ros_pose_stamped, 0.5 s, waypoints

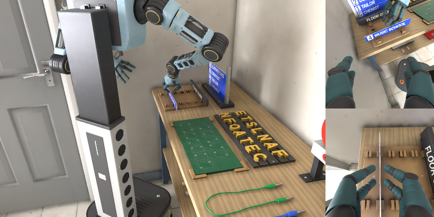R 366 -111 87, 43 37 -82, 65 -76 0, 16, tips 19 -16 131, 19 16 131, -19 17 131, -19 -16 131. L 311 144 158, 35 -63 -69, -93 -33 -17, 112, tips 19 66 131, 19 -66 131, -19 -66 131, -19 66 131. Base. Camera -860 -815 675, 76 47 -45, 51 -86 -5
right_pose: {position: {x: 0.3659, y: -0.1108, z: 0.0871}, orientation: {x: -0.895, y: -0.333, z: -0.279, w: 0.106}}
right_gripper: {position: 0.0155}
right_thumb: {thumb_x: 0.0186, thumb_y: -0.0159, thumb_z: 0.1307}
right_index: {index_x: 0.0186, index_y: 0.0159, index_z: 0.1310}
right_middle: {middle_x: -0.0186, middle_y: 0.0167, middle_z: 0.1310}
right_ring: {ring_x: -0.0186, ring_y: -0.0160, ring_z: 0.1313}
left_pose: {position: {x: 0.3108, y: 0.1443, z: 0.1577}, orientation: {x: 0.731, y: -0.558, z: 0.360, w: 0.158}}
left_gripper: {position: 0.1117}
left_thumb: {thumb_x: 0.0186, thumb_y: 0.0661, thumb_z: 0.1310}
left_index: {index_x: 0.0186, index_y: -0.0661, index_z: 0.1310}
left_middle: {middle_x: -0.0186, middle_y: -0.0661, middle_z: 0.1310}
left_ring: {ring_x: -0.0186, ring_y: 0.0661, ring_z: 0.1310}
base: {forward: 0.0000, left: 0.0000, turn_left: 0.000}

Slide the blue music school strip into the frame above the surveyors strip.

right_pose: {position: {x: 0.3661, y: -0.1128, z: 0.0436}, orientation: {x: -0.894, y: -0.333, z: -0.281, w: 0.103}}
right_gripper: {position: 0.0062}
right_thumb: {thumb_x: 0.0186, thumb_y: -0.0119, thumb_z: 0.1307}
right_index: {index_x: 0.0186, index_y: 0.0109, index_z: 0.1310}
right_middle: {middle_x: -0.0186, middle_y: 0.0117, middle_z: 0.1310}
right_ring: {ring_x: -0.0186, ring_y: -0.0100, ring_z: 0.1313}
left_pose: {position: {x: 0.3107, y: 0.1442, z: 0.1577}, orientation: {x: 0.731, y: -0.558, z: 0.360, w: 0.157}}
base: {forward: 0.0000, left: 0.0001, turn_left: 0.000}
